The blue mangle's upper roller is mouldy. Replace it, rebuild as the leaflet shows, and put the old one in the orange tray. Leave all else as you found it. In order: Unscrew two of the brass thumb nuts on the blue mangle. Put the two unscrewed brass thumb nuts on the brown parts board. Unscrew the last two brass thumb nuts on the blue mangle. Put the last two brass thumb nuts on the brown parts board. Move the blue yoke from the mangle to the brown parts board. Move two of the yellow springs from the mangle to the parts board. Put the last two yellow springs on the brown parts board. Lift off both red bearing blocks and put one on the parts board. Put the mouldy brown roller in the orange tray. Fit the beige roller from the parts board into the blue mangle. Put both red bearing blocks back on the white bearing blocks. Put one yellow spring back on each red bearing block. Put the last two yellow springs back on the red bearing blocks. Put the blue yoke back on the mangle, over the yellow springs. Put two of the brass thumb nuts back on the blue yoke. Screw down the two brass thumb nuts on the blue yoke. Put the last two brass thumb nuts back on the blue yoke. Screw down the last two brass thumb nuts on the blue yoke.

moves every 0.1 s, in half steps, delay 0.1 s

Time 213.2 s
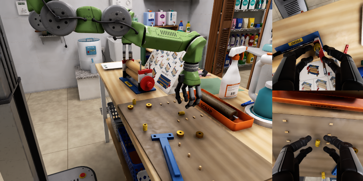C524 R557594430500600500543500409032t519476647i518524647m482524647r482476647e484508414 L486572550497600500496500600027t518522647i518478646m482480646r482521646e421515513

R498514494502524499500
R499514496499518498500
R495518498500508500500
R496518499500502500500
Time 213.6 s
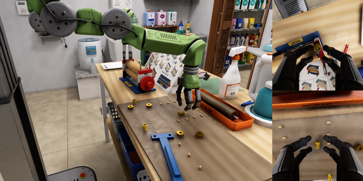C524 R557597429500600500528500404032t519476647i518524647m482524647r482476647e484510414 L486572550497600500496500600026t518522647i518479646m482479646r482521647e421515513

R497520499
R498522501
R496524499
R497518499
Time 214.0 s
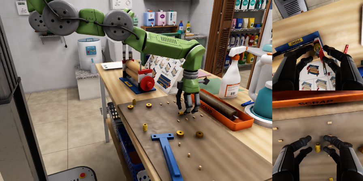C524 R557602429500600500527500404032t519476647i518524647m482524647r482476647e486512414 L486572550497600500496500600026t518522647i518479646m482479646r482521647e421515513

hold
hold
Rt500503500i500497500m500497500r500503500
Rt500505500i500495500m500495500r500505500
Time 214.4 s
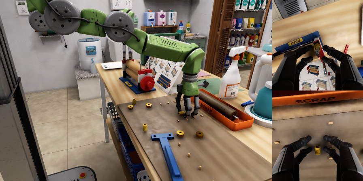C524 R557605429500600500527500404032t519476647i518524647m482524647r482476647e486512414 L486572550497600500496500600026t518522647i518479646m482479646r482521647e421515513

Rt500505500i500495500m500495500r500505500
Rt500505500i500495500m500494500r500505500
Rt500505500i500495500m500494500r500505500
Rt500505500i500495500m500494500r500505500
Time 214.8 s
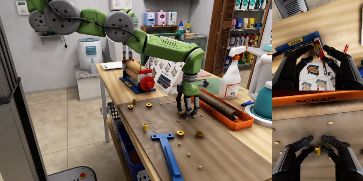C524 R557605429500600500527500404020t519482647i518518647m482518647r482481647e486512414 L486572550497600500496500600026t518522647i518479646m482479646r482521647e421515513

Rt500505500i500495500m500494500r500505500
Rt500505500i500495500m500494500r500505500
Rt500505500i500495500m500499500r500501500
Rt500505500i500495500m500500499
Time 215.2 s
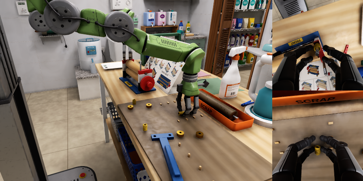C524 R557605429500600500527500404008t519488647i518513647m482514648r482484647e486512414 L486572550497600500496500600026t518522647i518479646m482479646r482521647e421515513

Rt500505500i500495500
Rt500505500i500494500
Rt500502500i500497500m500498499r500502499
Rt500503498i500495497m500492497r500508497
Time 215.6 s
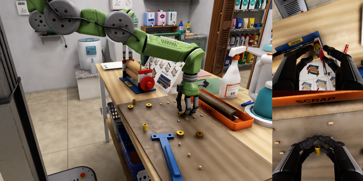C524 R557605429500600500527500404000t519494647i518508647m482515647r482484647e486512414 L486572550497600500496500600026t518522647i518479646m482479646r482521647e421515513

Rt500507496i500489494m500486495r500514495
Rt500511494i500483491m500480492r500520492
Rt500504498i500493497m500490497r500510497
Rt500501499i500498498m500495498r500505498
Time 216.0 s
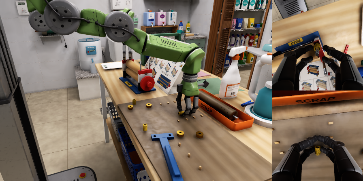C524 R557605429500600500527500404000t519495646i518506646m482513646r482486647e486513414 L486572550497600500496500600026t518522647i518479646m482479646r482521647e421515513

Ri500498499
Rt500501499i500498499r500506498
Rm500494498
hold
R496496499
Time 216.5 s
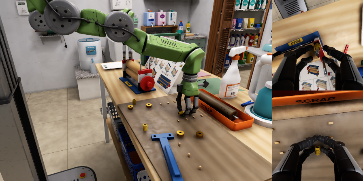C524 R557605429500600500527500404000t519494646i518507646m482514647r482485647e486512414 L486572550497600500496500600026t518522647i518479646m482479646r482521647e421515513

hold
Rt500502499i500497499
hold
hold
R498486501
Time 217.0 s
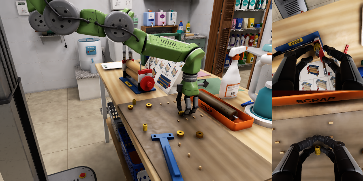C524 R557605429500600500527500404000t519494646i518507646m482514647r482485647e486513414 L486572550497600500496500600026t518522647i518479646m482479646r482521647e421515513

R497474499500496500500e494502500
R492470496494478502500e486520503 Le505498502
R487472492486454503500e486524507 Le505496502
R481480490479430505500
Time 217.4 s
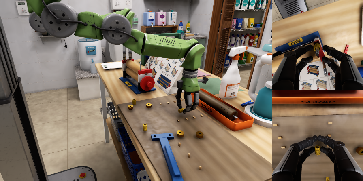C524 R556600428500600497538497408000t519494646i518507646m482514647r482485647e484514414 L486572550497600500496500600026t518522647i518479646m482479646r482521647e421515513

R478488486475414509500
R476496485474408509500
R478496485473408507500
R476498485472408510500
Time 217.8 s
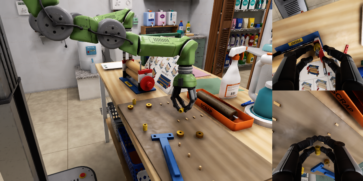C524 R552598425503598479586487450000t519494646i518507646m482514647r482485647e479518417 L486572550497600500497500600026t518522647i518479646m482479646r482521647e421514513

R478496485470408513500
R478498485470406513500
R476498485469408515500
R475498483468410518500
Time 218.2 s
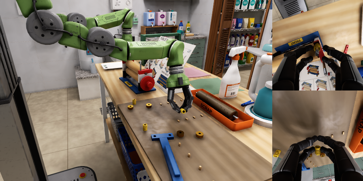C524 R548597421515592465598492519000t519494646i518507646m482514647r482485647e468526417 L486572550497600500497500600026t518522647i518479646m482479646r482521647e421514513

R477498483465412521500
R477500483461414527500
R478498485456418532500
R479498484453422536500
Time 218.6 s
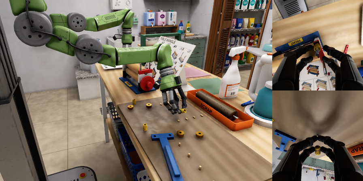C524 R544597417526585454565520573000t519494646i518507646m482514647r482485647e458532416 L486572550497600500496500600026t518522647i518479646m482479646r482521647e421514513

R479500484452424538500 L497500499
R478500485449426543500
R478498485448430546500
R478498485447436548500
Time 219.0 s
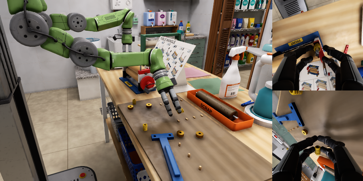C524 R540596414532574441507560579000t519494646i518507646m482514647r482485647e452534416 L486572550497600500497500600026t518522647i518479646m482479646r482521647e421514513

R478500485445440553500
R479500482444442558500
R479500484445446560500
R478500485443448560500
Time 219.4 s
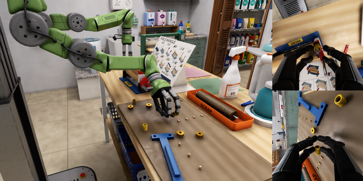C524 R535596410534561428449576540000t519494646i518507646m482514647r482485647e450536417 L486572550497600500497500600026t518522647i518479646m482479646r482521647e421514513

R478500485443450560500
R477498483443452562500
R477498483443452562500
R479500482444454558500
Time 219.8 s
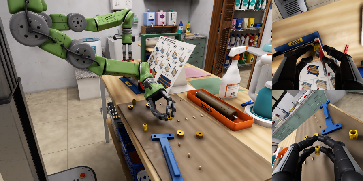C524 R531596406539544419414548485000t519494646i518507646m482514647r482485647e448537418 L486572550497600500497500600026t518522647i518479646m482479646r482521647e421514513

R481500483449458554500
R485500486460468542500
R488500491473478526500
R492500496486490514500
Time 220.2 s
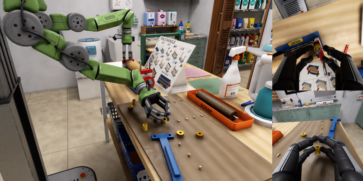C524 R528595403548532418413506451000t519494646i518507646m482514647r482485647e443538416 L486572550497600500496500600026t518522647i518479646m482479646r482521647e421514513

hold
R497498499500500500500
R499498498
hold
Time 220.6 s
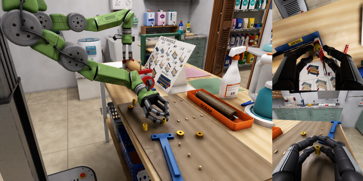C524 R528595403549530418414500449000t519494646i518507646m482514647r482485647e442538415 L486572550497600500497500600026t518522647i518479646m482479646r482521647e421514513

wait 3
R499500496
hold
R497500499
hold
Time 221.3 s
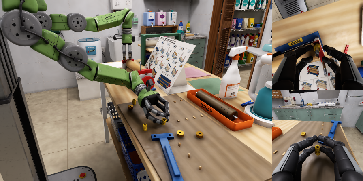C524 R528596403549530418414501449000t519494646i518507646m482514647r482485647e442538415 L486572550497600500496500600026t518522647i518479646m482479646r482521647e421514513

hold
R499504498e511486507 Le503488501
R499512498
R498514501
R497514499
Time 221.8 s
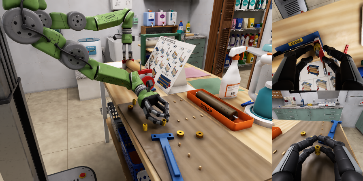C524 R528597403549530418414501449000t519494646i518507646m482514647r482485647e444537416 L486572550497600500497500600026t518522647i518479646m482479646r482521647e421513513

R500506500
Rr500506498
Rt500498501i500501500m500497499r500503499
R497498499t500490501i500509501m500503500r500497500
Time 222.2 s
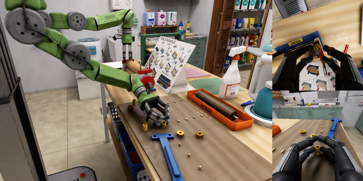C524 R528599403549530418414501449000t519494646i518507646m482514647r482485647e444537417 L486572550497600500497500600026t518522647i518479646m482479646r482521647e421513513

Rt500486501i500514501m500507500r500493500
Rt500487501i500513501m500507500r500493500
Rt500493500i500509500m500506500
Rm500503500
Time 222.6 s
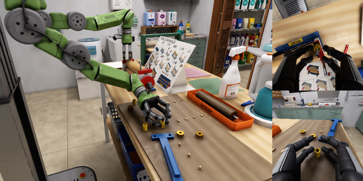C524 R528599403549530418414501449021t519481647i518518647m482519647r482480647e444537417 L486572550497600500497500600026t518522647i518479646m482479646r482521647e421513513

Rm500501500
hold
hold
R497488499
R497474499
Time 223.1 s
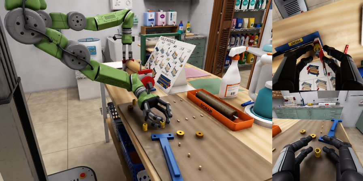C524 R528599403549530418414501449027t519479647i518522647m482522647r482478647e444537417 L486572550497600500497500600026t518522647i518479646m482479646r482521647e421513513

R497466499
R499464498502502499500
R502470499514514497500
R505478502531530491500
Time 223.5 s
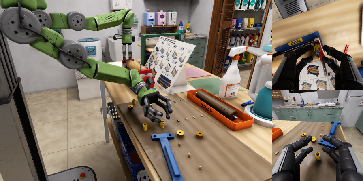C524 R528593403549531418414501449027t519479647i518522647m482522647r482478647e442536415 L486572550497600500497500600026t518522647i518479646m482479646r482521647e421513513

R508486504547546488500
R508490504557558486500
R510492503560562485500
R509494501562562484500
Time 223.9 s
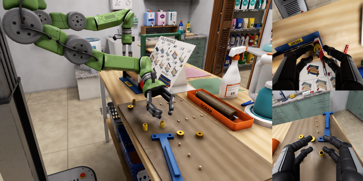C524 R528590404527554420404519481027t519478647i518522647m482522647r482478647e449531417 L486572550497600500497500600026t518522647i518479646m482479646r482521647e421513513

R506496500563562486500
R504498501563564486500
R506500498563564486500
R506500498562562484500
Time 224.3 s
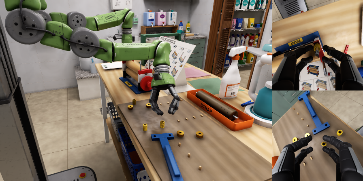C524 R530591405503584446411526536027t519478647i518522647m482522647r482478647e456525413 L486572550497600500497500600026t518522647i518479646m482479646r482521647e420513512

R504500499559558486500
R502502499553552488500
R502500499541538490500
R499500498527526493500
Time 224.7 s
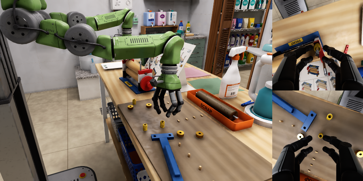C524 R531591406497599487438509578027t519478647i518522647m482522647r482478647e456522405 L486572550497600500497500600026t518522647i518479646m482479646r482521647e421513513

R497500499513514495500
R498500501504504499500
hold
hold
